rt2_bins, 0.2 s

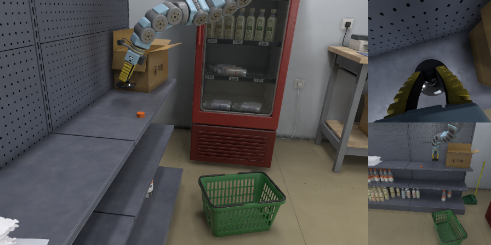R 424 -517 859, 10 -42 -90, -97 -23 0, 30. Base. Camera 1520 164 1168, -87 -31 -37, -35 94 4

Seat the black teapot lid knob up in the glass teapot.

0 117 126 165 127 129 123 181 128 128 128
